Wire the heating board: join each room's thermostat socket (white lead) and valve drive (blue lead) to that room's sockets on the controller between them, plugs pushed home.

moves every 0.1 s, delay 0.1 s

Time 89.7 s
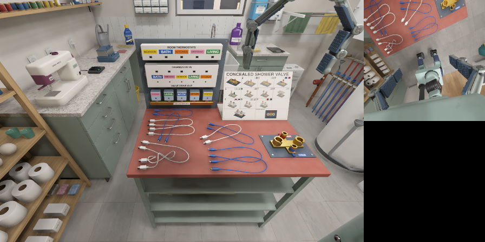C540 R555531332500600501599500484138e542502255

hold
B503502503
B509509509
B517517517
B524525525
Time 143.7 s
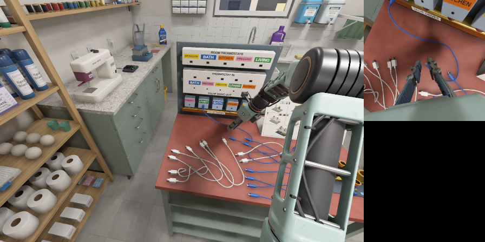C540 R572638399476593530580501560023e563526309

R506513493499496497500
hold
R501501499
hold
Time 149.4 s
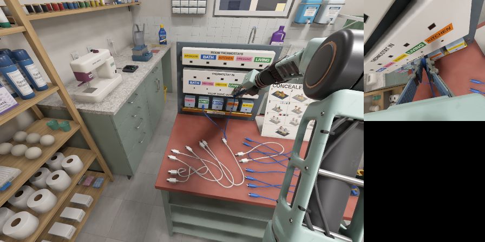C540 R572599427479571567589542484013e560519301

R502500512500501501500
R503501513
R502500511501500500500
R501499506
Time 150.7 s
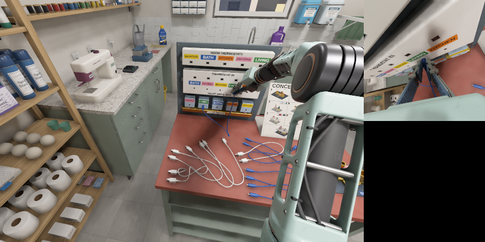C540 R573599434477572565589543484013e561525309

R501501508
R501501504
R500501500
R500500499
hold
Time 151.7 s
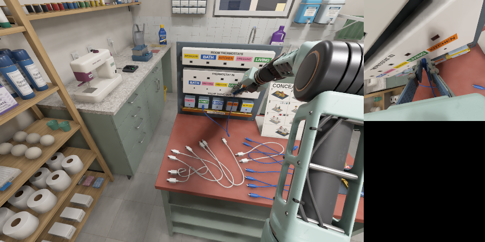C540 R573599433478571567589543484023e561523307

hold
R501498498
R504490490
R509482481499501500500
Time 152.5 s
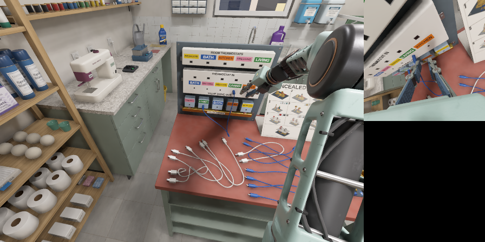C540 R586597418489576564587538469023e558516298

R543525472492517493500
R540526472492517492500
R540527472492518491500
R540528473493518491500
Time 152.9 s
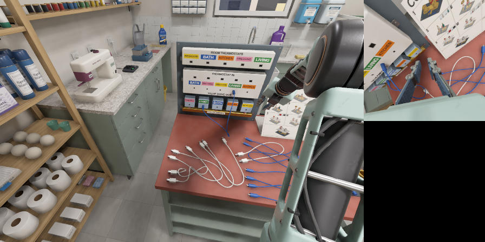C540 R605608405514583555579524444023e553516298

R540530474493517490500
R540531474493515490500
R539532474494513490500
R540533474495512491500
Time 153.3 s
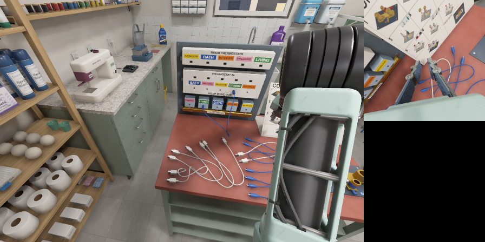C540 R622622394536584541567508426023e548520306

R540532475497509493500
R538530476498506495500
R535526477
R529523482499501499500
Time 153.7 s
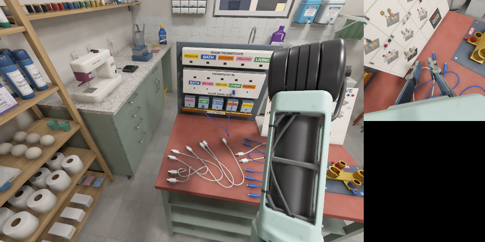C540 R639635383546582534559500419023e553526312

R521521490
R513520497
R506512500
hold
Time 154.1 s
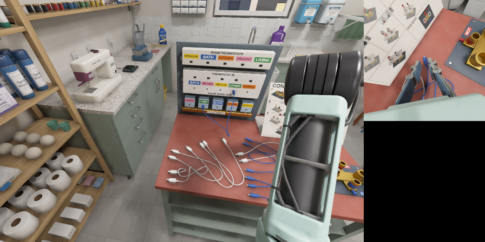C540 R645643380547582534559500419023e561529313

hold
hold
hold
R504510502503500496497
R507519505505499493500
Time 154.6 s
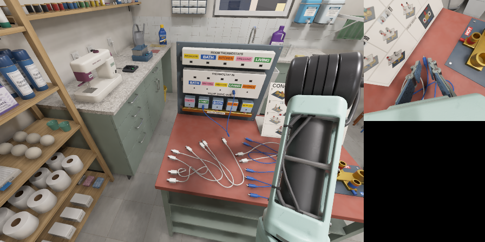C540 R646643381547581534559500419023e561530314

R507521505
R505517504502500499500
R504515503
R503513502
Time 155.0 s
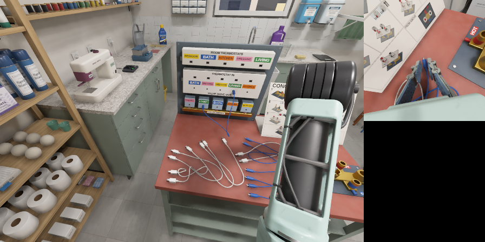C540 R649652383551577538559500420020e566535317

R501507501
hold
hold
R500505500499500500490
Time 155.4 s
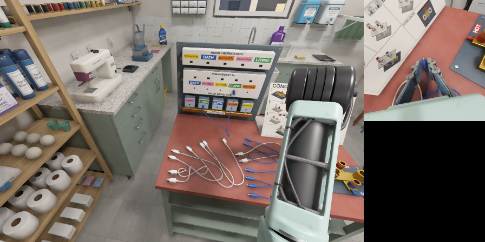C540 R649653383552576539559500420020e566536318

R500505500499500500490
R500505500500500501490
R501504498499500501486
hold
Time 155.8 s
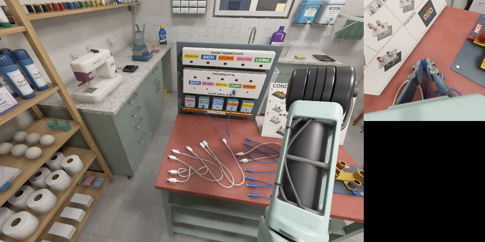C540 R649653384551576539560501420013e566536318

hold
hold
hold
R500487499500500500500
R497469501
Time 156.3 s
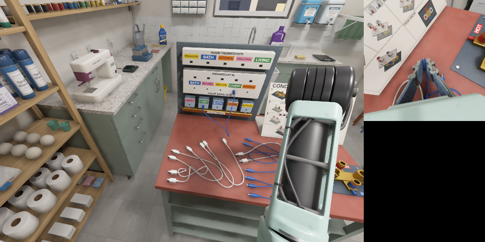C540 R649651383552576539560500420013e565535316

R481460506500498500500
R464462509500496500500
R456464511500493499500
R455464512500490500500
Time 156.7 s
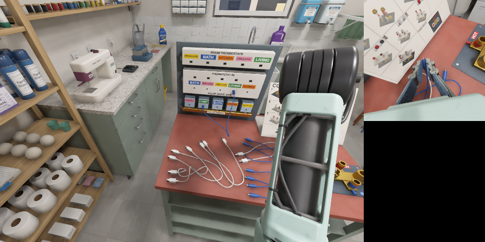C540 R633632387549576543567500425013e553524310

R454465512500487500500
R453467512500486500500
R451469513500485500500
R449471513500484500500
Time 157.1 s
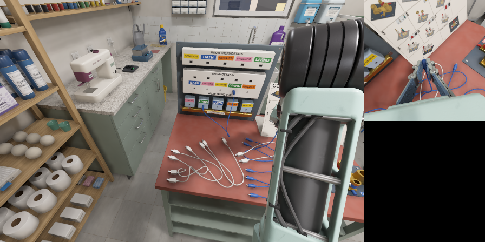C540 R615620392540576552579500439013e546515298

R449474513500484500500
R448475513500484501500
R447479513500484501500
R445482513500485500500
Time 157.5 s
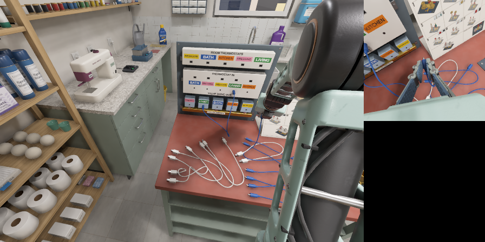C540 R592609398526576560592500460013e543509288

R443484514500486500500
R443486515500487500500
R444489515500488500500
R444494517501490501500
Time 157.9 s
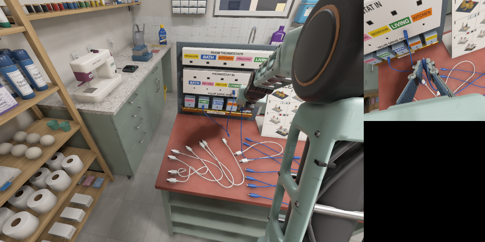C540 R567602404514576564598499479013e539507284

R452507522501494501500
R463521527500498500500
R479533533
R495539535
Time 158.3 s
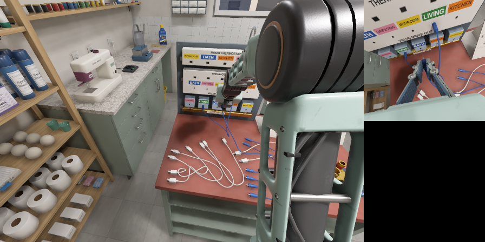C540 R550610415511576564599499484013e533513295

R504538532
R506533528
R505526522
R505520517
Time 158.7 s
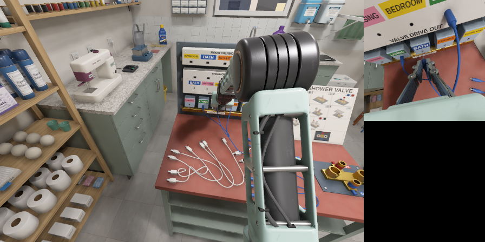C540 R552625428511576565599500484013e534523310

R503511510
R502504503
hold
hold
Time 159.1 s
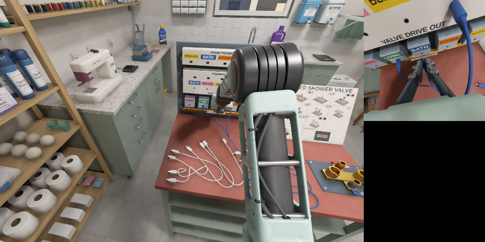C540 R552628430511575565599500484013e535526313

hold
R500499506499499500500
R501498511499498500500
R502499512
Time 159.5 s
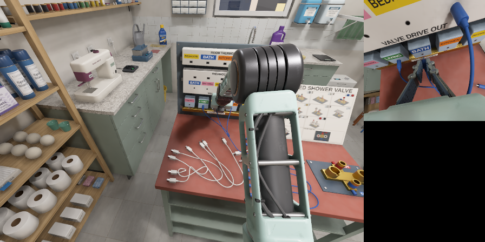C540 R552628433510576564599500485013e536527314

R502499510
R500500506
hold
R500499502
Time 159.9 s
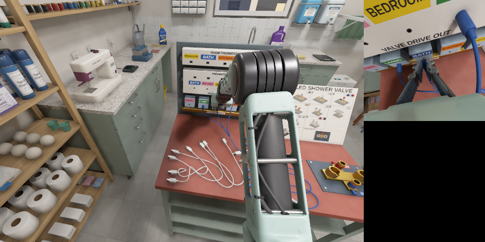C540 R553628435509576564599500485013e536529316

hold
R500499502
R501499507
R501500511
R501500511
R501500509
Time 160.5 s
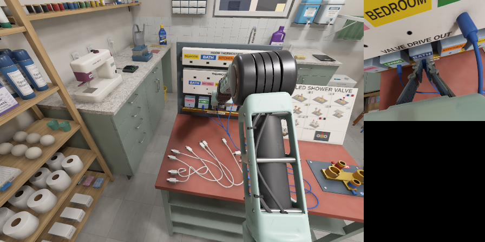C540 R553628437509577563599500485013e536530318

hold
hold
hold
hold
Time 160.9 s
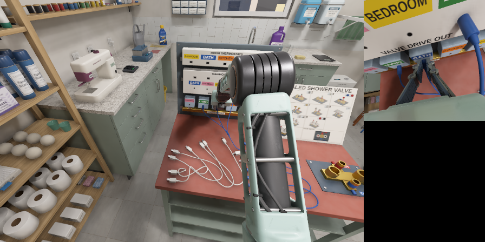C540 R553628438509577563599500485013e536530318

R500499504
R500499500
R499499499501500500500
hold
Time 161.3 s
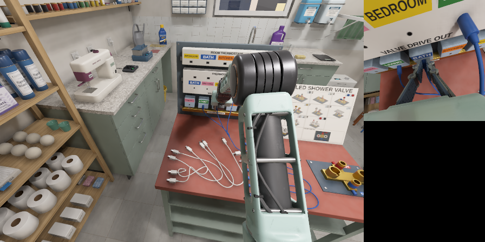C540 R553628437509576564599500485013e536529317

hold
R500499499500500500510
hold
hold
hold
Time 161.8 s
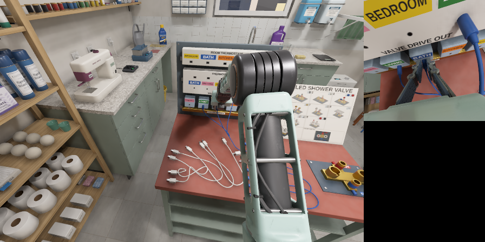C540 R553627437510576564599500485023e536529317

R499494494
R498481484
R496467474e493475471
R495460467e492471463
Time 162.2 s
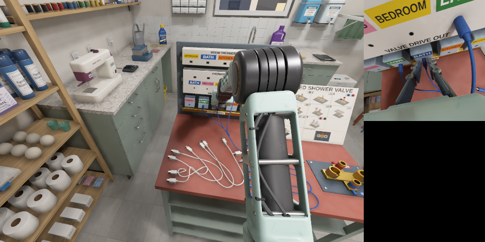C540 R552620430510576564599500485023e535523309

R498459463499502501500e492471459
R505461459497506502500e492474458
R517471458495511503500
R533486459494517504500
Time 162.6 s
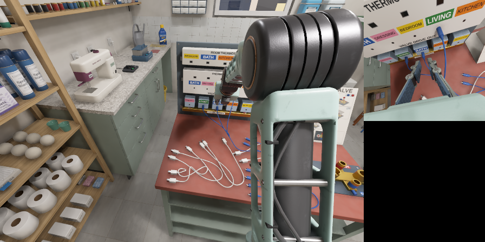C540 R553604415512577562598502480023e532511292

R545499463493521505500
R550506466493524505500
R551510469493526504500
R549512472493527503500
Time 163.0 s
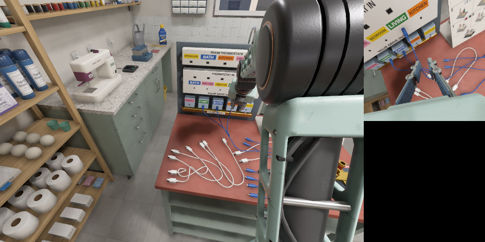C540 R573604399524584549586505449023e532510289

R549514477494528502500
R550517480495530501500
R550521482496530500500
R549523484498529499500
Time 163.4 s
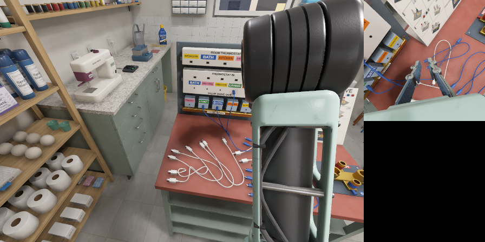C540 R594611389537588528556503417023e530516300

R546525484499528498500
R546527481499528497500
R545528480499526496500
R544529479500524496500
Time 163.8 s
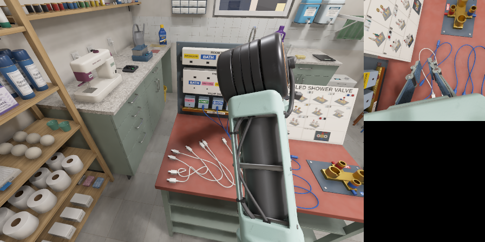C540 R615623381547588507516500401023e530529316

R540529480500520496500
R535527483500516496500
R527526487501511497500
R518525492501505498500
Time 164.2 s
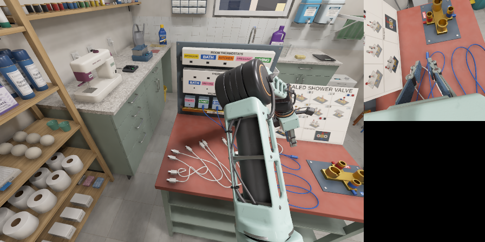C540 R633637372552585492486500401023e535541326

R509518496500502499500
R503509499
hold
hold
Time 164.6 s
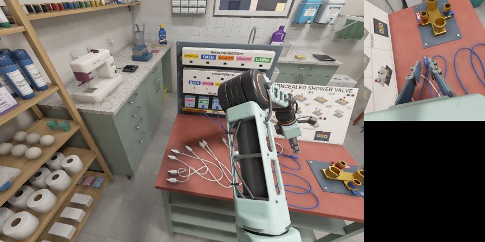C540 R636642371552585491484500401023e537544328

hold
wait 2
R500500501
hold
hold
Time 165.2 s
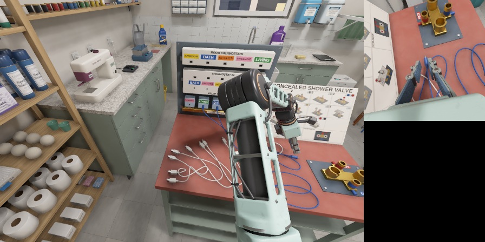C540 R636642372552585491484500401023e537544328

hold
R503511499500506500497
R505521498501511501500
R506523498501508501500
R505518498
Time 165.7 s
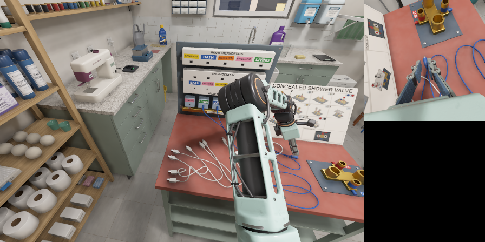C540 R637648371551585487474500403020e539550332

R504515499
R503513500500500500500
R502508499
hold
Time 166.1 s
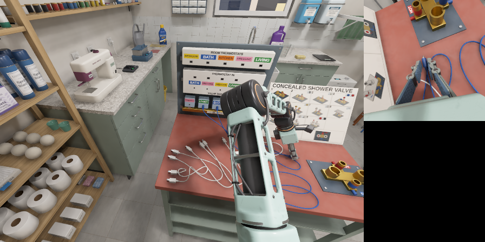C540 R639653371551585486473500404020e541553334

hold
R501505500
R501505500500500500480
hold
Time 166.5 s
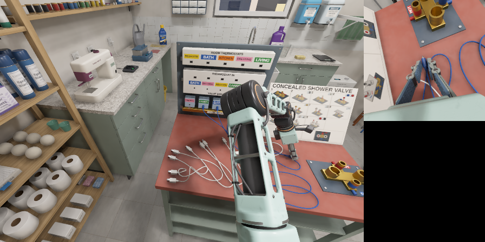C540 R639653371550585486473500404020e541553334

hold
hold
hold
hold
